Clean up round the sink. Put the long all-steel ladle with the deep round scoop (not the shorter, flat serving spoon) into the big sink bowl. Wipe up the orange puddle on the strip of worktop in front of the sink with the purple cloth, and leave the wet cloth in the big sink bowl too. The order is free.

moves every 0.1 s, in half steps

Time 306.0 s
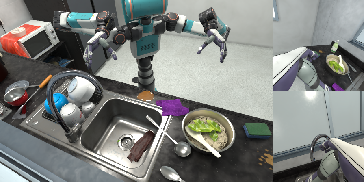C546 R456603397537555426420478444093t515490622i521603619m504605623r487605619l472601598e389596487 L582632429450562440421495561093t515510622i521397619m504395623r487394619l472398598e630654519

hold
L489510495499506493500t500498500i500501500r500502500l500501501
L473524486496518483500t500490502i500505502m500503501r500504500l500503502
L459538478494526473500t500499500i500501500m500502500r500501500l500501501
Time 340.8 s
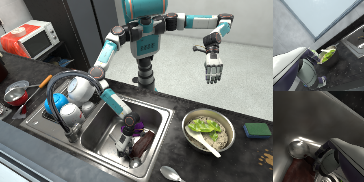C546 R466736356511598487426500433023t515529622i524567623m506567623r491531578l482532570e429658437 L580659415492588454516547587049t514484622i521420623m504420623r487419619l472418606e634638527

R501426503t500497500i500503500m500502500
R501406503t500497500i500503500m500503500e475452502
R501396503t501498500i500501500m500502500e475446502
R500392504t501497500i500503500m500504500e476450505
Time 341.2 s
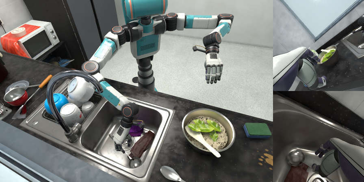C546 R466716356512598487426499433029t515526622i524569623m506570623r491531578l482532570e424648437 L580659415492588454516547587049t514484622i521420623m504420623r487419619l472418606e634638527

R502392505500500500500t500499500i500501500m500501500e481456505
R507390505499502497500t500496500i500505500m500504500e484456506
R513394510495506496500t500499500i500501500m500501500e490460504
R522396516490510493500t500496500i500504500m500504500e491464505
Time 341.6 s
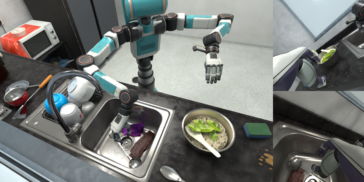C546 R468692358513598483424499435035t515523622i524573623m506573623r491531578l482532570e420639438 L580659415492588454516547587049t514484622i521420623m504420623r487419619l472418606e634638527

R530400521485514489500t500499500i500501500m500501500e494468504
R537404526482518486500t500496500i500504500m500504500e499470502
R537416526482518486500t500499500i500501500m500501500e502474501
R532436522485516489500t500496500i500504500m500504500
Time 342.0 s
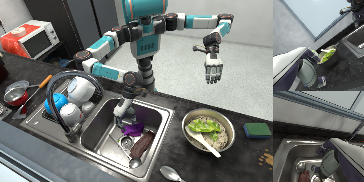C546 R475674362519593470417499444040t515520622i524576623m506576623r491531578l482532570e419632439 L580659415492588454516547587049t514484622i521420623m504420623r487419619l472418606e634638526

R522458514491510492500t500493500i500506500m500506500
R508482506t500490500i500509500m500509500
Rt500489500i500510500m500510500
R500500500t500490500i500509500m500509500
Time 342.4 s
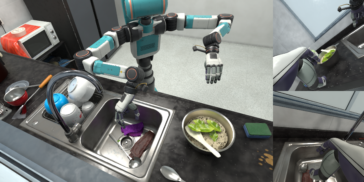C546 R478669364521591465415500448061t515509622i524586623m507586623r491531578l482532570e420631439 L580659415492588454516547587049t514484622i521420623m504420623r487419619l472418606e634638526

hold
hold
hold
hold
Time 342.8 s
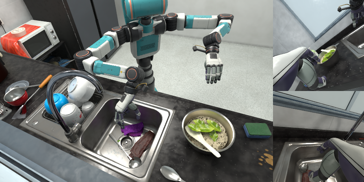C546 R478669364521591465415500448070t515505622i524590623m507590623r491531578l482532570e420631439 L580659415492588454516547587049t514484622i521420623m504420623r487419619l472418606e634638527

hold
hold
hold
hold
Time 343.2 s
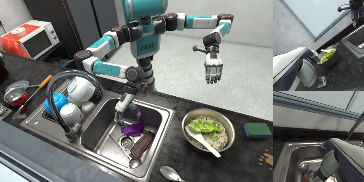C546 R478669364521591465415500448070t515504622i524590623m507590623r491531578l482532570e420631439 L580659415492588454516547587049t514484622i521420623m504420623r487419619l472418606e634638527

hold
hold
hold
hold
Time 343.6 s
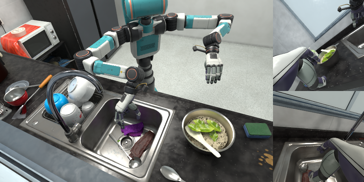C546 R478669364521591465415500448070t515504622i524590623m507590623r491531578l482532570e420631439 L580659415492588454516547587049t514484622i521420623m504420623r487419619l472418606e634638527

hold
hold
hold
hold
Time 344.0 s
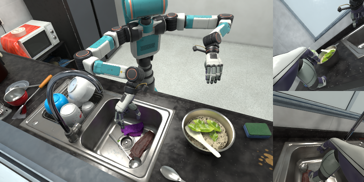C546 R478669364521591465415500448070t515504622i524590623m507590623r491531578l482532570e420631439 L580659415492588454516547587049t514484622i521420623m504420623r487419619l472418606e634638527

done
